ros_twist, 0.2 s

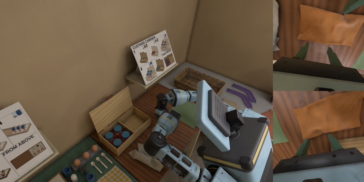R 598 -76 73, -4 -1 -100, -7 100 0, 64. L 475 4 73, 12 -1 -99, 1 -100 1, 62. Base. Camera 132 733 1141, 51 -57 -65, -74 -67 0

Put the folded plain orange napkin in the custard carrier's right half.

right_twist: {linear: {x: 0.003, y: 0.097, z: -0.014}, angular: {x: 0.00, y: 0.00, z: -0.08}}
right_gripper: {position: 0.065}
left_twist: {linear: {x: 0.004, y: -0.076, z: -0.011}, angular: {x: 0.01, y: 0.00, z: 0.09}}
left_gripper: {position: 0.062}
cmd_vel: {linear: {x: 0.000, y: 0.000}, angular: {z: 0.00}}
